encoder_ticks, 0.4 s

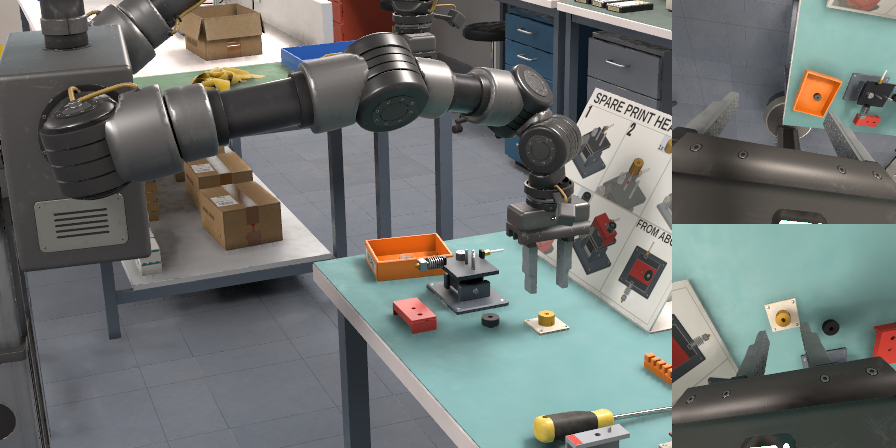R joints 101 2 -140 42 -60 44 -139, 696 -209 73, -1 0 -100, -99 -11 1, 41. L joints 125 11 -128 69 -75 42 142, 620 204 260, 0 0 -100, 0 -100 0, 110. Torso joints 746. Camera 97 -1634 712, 19 92 -33, 98 -21 -5
3198,2068,452,2527,1361,2544,462,41,3469,2175,589,2836,1198,2529,3665,110,746

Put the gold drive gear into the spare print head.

3179,2069,443,2513,1377,2540,461,41,3468,2174,588,2834,1198,2530,3664,110,746
